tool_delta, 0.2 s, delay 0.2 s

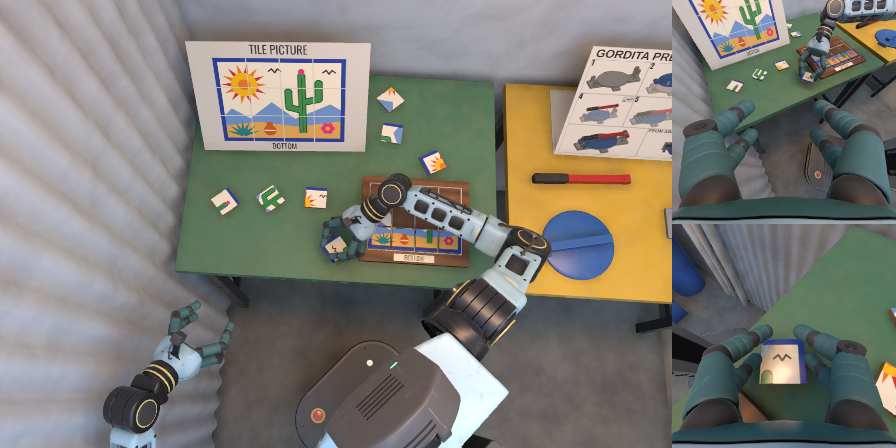R -3 1324 336, -64 63 -44, -57 0 82, 20, tips 19 -19 130, 19 17 129, -19 32 131, -19 -34 131. L -240 1103 128, 42 57 70, 86 0 -51, 61, tips 19 39 131, 19 -38 131, -19 -39 131, -19 39 131. Base. Camera 1368, 0 96 29, 100 0 0

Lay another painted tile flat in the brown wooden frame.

R466488426450500541499t500500500i500500500m500491499r500509499 L500501500500500500501t500500500i500500500m500499500r500500500 B500500500
